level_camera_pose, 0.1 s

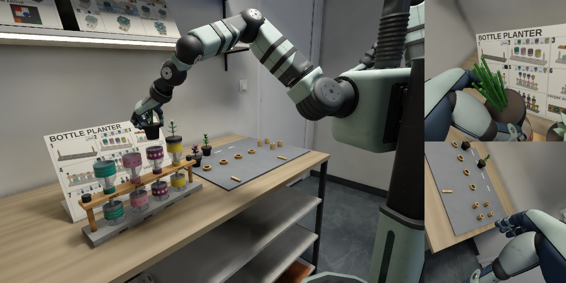R 652 86 1066, 0 100 1, -91 -1 42, 81, tips 13 -10 103, 18 89 104, 3 90 105, -11 90 102. L -206 132 688, -4 89 45, 100 0 10, 53, tips 13 -5 104, 20 -70 106, 5 -70 105, -9 -36 48. Base. Camera 1218, -2 28 96, 100 5 0
R663521516500600501409499542081t500500500i500500500m500500500r500500500 L448533422496589545600500510053t500500500i500500500m500500500r500500500 B500500500

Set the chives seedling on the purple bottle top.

L449538422495589545599500513038t501488499i499505500m500506499r500501501
